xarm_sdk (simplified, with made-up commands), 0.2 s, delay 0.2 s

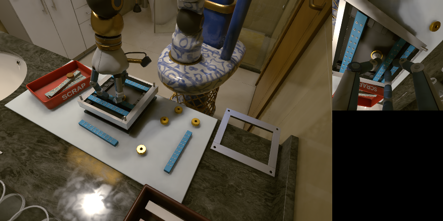R 518 60 85, 16 3 -99, 96 23 16, 28, tips 0 -24 147, 17 12 146, -17 11 145. Camera 722 414 481, -51 -39 -77, -65 76 4
arm.set_servo_cartesian([517.7, 59.7, 85.4, 170.9, 0.5, 103.4])
arm.set_gripper_position(166)
arm.move_thumb(0.0, -24.1, 146.6)
arm.move_index(17.2, 11.8, 146.0)
arm.move_middle(-17.3, 11.3, 145.2)

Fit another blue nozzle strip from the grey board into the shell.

arm.set_servo_cartesian([517.8, 59.8, 93.6, 170.9, 0.5, 103.4])
arm.set_gripper_position(185)
arm.move_thumb(0.0, -23.9, 146.4)
arm.move_index(20.4, 11.9, 146.0)
arm.move_middle(-20.0, 11.3, 146.4)
